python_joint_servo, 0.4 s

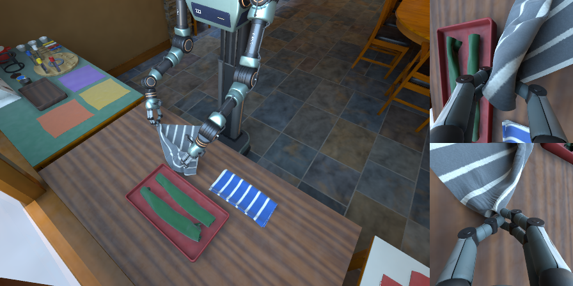R joints 3 -3 75 29 -56 -19, 512 -106 819, 39 45 -80, 90 -1 44, 0, tips 0 -3 143, 12 6 146, -12 3 146. L joints 22 8 59 29 -58 -16, 623 241 857, 42 -29 -86, -90 1 -44, 0, tips 0 5 143, 12 -7 145, -12 -8 145. Torso joints 873. Base. Camera 983 690 1724, -49 -38 -78, -61 79 0
right.servo_j([0.052, -0.059, 1.303, 0.510, -0.972, -0.324])
right.gripper.move(0.000)
right.move_thumb(0.000, -0.003, 0.143)
right.move_index(0.012, 0.006, 0.146)
right.move_middle(-0.012, 0.003, 0.146)
left.servo_j([0.387, 0.137, 1.022, 0.509, -1.017, -0.284])
left.gripper.move(0.000)
left.move_thumb(0.000, 0.005, 0.143)
left.move_index(0.012, -0.007, 0.145)
left.move_middle(-0.012, -0.008, 0.145)
torso.move(0.873)
base.move(0.000, 0.000, 0.000)

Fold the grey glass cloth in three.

right.servo_j([0.050, -0.052, 1.297, 0.503, -0.964, -0.326])
right.move_thumb(0.000, 0.012, 0.134)
right.move_index(0.012, -0.010, 0.138)
right.move_middle(-0.012, -0.010, 0.139)
left.servo_j([0.374, 0.123, 1.032, 0.490, -1.010, -0.276])
left.move_thumb(0.000, -0.008, 0.135)
left.move_index(0.012, 0.004, 0.139)
left.move_middle(-0.012, 0.005, 0.139)
